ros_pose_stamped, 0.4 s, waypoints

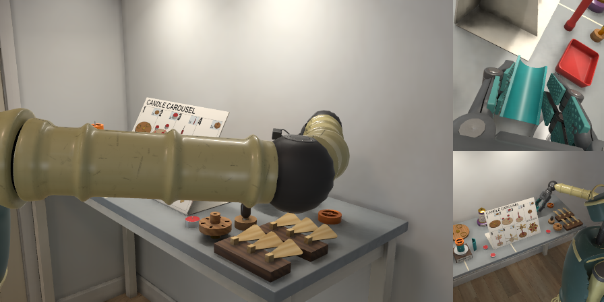R 849 30 942, -25 66 -71, 93 36 1, 50. Camera 117 -923 1317, 52 82 -24, 85 -53 0
pose: {position: {x: 0.8489, y: 0.0305, z: 0.9419}, orientation: {x: -0.521, y: -0.763, z: -0.217, w: 0.313}}
gripper: {position: 0.0503}

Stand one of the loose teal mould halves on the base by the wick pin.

pose: {position: {x: 0.8513, y: 0.0267, z: 0.9649}, orientation: {x: -0.399, y: -0.881, z: -0.196, w: 0.160}}
gripper: {position: 0.0414}
